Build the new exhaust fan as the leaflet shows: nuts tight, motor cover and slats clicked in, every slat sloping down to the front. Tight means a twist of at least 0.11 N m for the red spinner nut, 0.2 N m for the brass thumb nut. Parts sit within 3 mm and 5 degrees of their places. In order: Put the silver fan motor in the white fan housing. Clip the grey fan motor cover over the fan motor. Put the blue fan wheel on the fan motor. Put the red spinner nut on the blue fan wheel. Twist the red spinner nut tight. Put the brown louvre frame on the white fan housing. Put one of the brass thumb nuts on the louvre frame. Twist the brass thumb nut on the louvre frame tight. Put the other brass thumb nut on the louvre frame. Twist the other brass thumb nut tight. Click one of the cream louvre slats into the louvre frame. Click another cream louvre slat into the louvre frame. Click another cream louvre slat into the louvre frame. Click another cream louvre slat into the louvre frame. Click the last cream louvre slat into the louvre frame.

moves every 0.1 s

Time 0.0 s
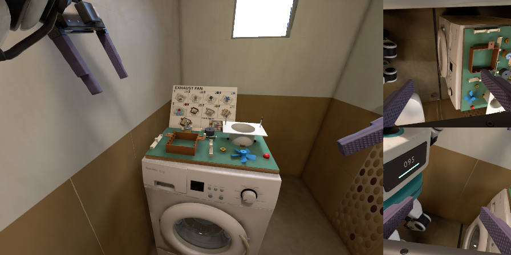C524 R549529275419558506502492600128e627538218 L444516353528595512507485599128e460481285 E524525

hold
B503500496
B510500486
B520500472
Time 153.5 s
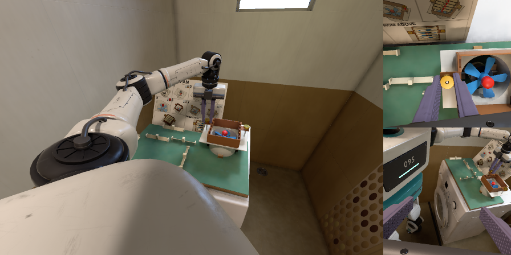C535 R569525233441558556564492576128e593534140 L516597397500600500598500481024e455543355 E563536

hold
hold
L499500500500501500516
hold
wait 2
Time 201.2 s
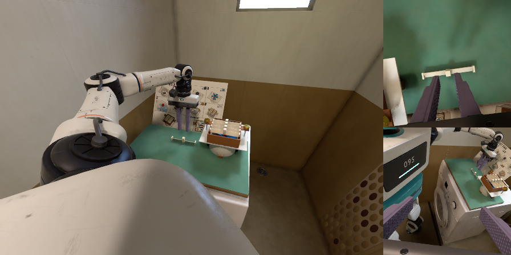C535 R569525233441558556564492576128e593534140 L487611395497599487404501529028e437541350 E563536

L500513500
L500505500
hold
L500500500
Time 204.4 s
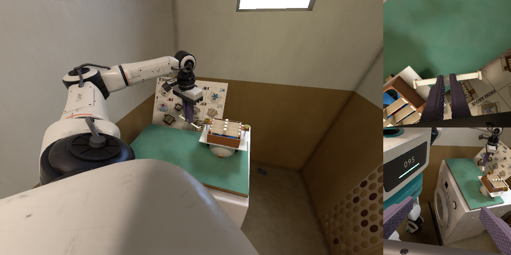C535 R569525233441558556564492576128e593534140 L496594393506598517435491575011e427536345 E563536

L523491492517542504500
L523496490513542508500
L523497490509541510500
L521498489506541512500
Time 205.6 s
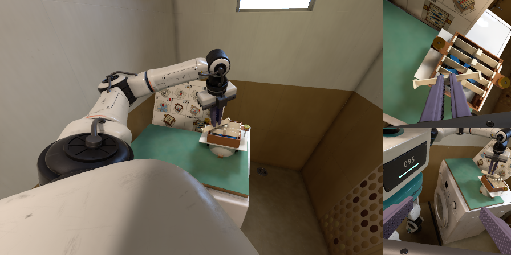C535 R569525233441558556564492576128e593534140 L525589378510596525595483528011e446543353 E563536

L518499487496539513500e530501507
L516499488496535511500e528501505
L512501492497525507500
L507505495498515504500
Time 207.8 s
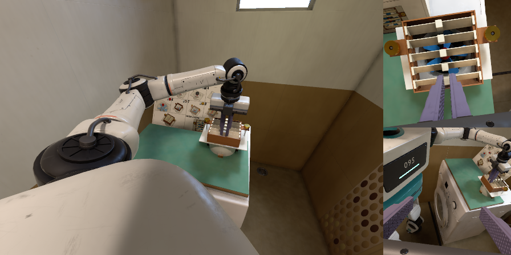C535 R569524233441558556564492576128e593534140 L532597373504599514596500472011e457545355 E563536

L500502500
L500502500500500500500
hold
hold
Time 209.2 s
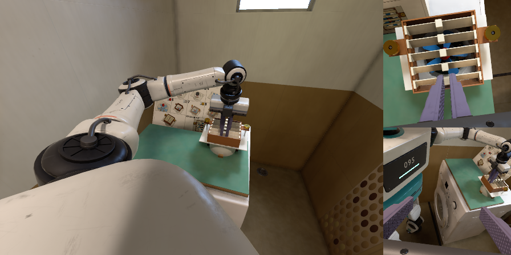C535 R569524233441558556564491576128e593534141 L533598373505599515596499472011e456546355 E563536

L500502501
L500498500
L500497500
hold
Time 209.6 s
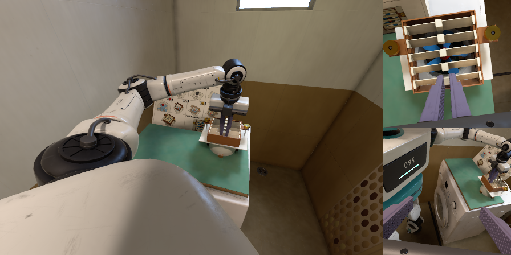C535 R569524233441558556564492576128e593533140 L532597373505599514596500472011e456545354 E563536

hold
L500499499
L500500499500500500517
hold
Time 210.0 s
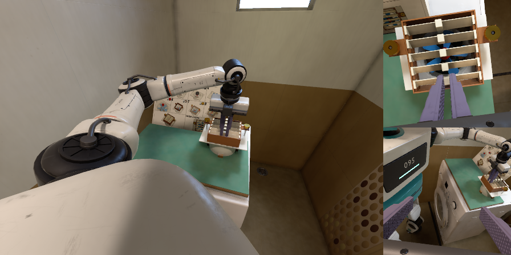C535 R569524233441558556564492576128e593533140 L532597373505599514596500472011e456545355 E563536

hold
hold
hold
hold
L500496500
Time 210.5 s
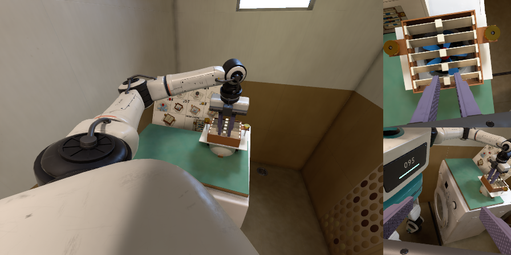C535 R569524233441558556564492576128e593534140 L532597373505599514596500472028e456545355 E563536

L500490500
L500481500
L500473499500500500532
L497472496501500499500
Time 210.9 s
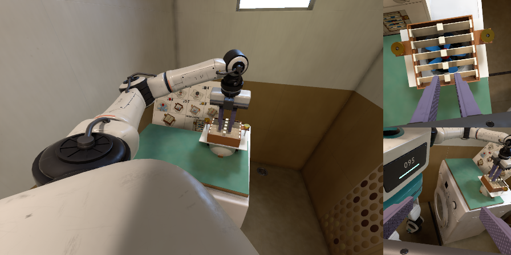C535 R569524233441558556564492576128e593534140 L532589372505599514596499472028e458544355 E563536

L494475491503501497500
L489474484505501495500
L485471478506500493500
L484471477506500493500
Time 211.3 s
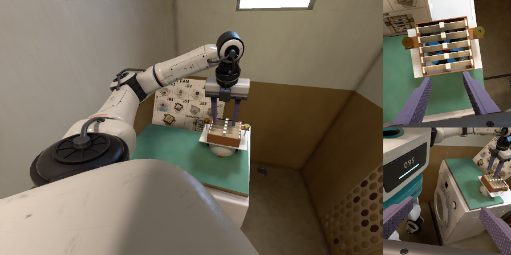C535 R569524233441558556564492576128e593534140 L528577366512597521595494471060e451541354 E563536

L485475480505500494500
L491483487503500496500
L496492493501500498500
L499497497
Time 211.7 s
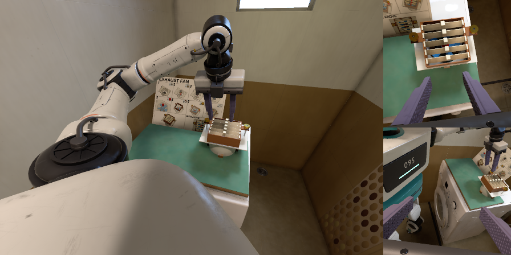C535 R569524233441558556564492576128e593534140 L524570360519595527595490470060e445539352 E563536

L499499499500500500500
L500500500
hold
hold
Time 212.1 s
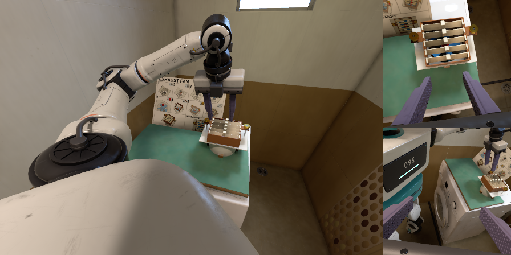C535 R569524233441558556564492576128e593534140 L524569359519594527595489470060e445539352 E563536

hold
hold
hold
hold
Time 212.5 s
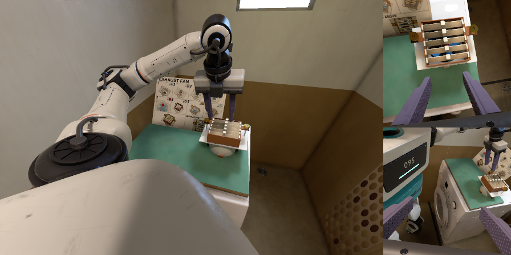C535 R569524233441558556564492576128e593534140 L524569359519595527595490470060e445539352 E563536

hold
hold
hold
hold
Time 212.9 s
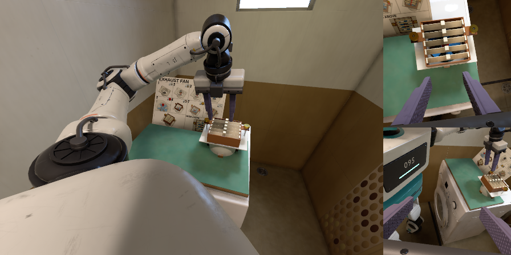C535 R569524233441558556564492576128e593534140 L524569359519595527595490470060e445539352 E563536

done
